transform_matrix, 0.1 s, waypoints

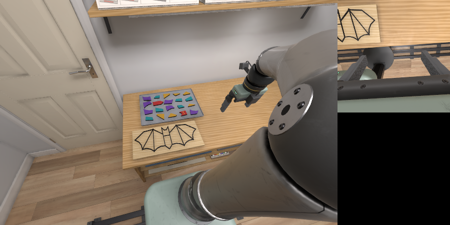R 301 -237 320, 13 -1 -99, 0 -100 1, 110. Base. Head -14 50. Camera 7 132 726, 62 -15 -77, -23 -97 0
matrix: 0.991 -0.001 0.131 0.301 0.000 -1.000 -0.006 -0.237 0.131 0.006 -0.991 0.320; gripper: 0.110
base: 0.000 0.000 0.000
head: -0.237 0.876

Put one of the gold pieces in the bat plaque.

matrix: 0.996 -0.004 0.094 0.340 -0.004 -1.000 -0.004 -0.161 0.094 0.003 -0.996 0.321
head: -0.250 0.875
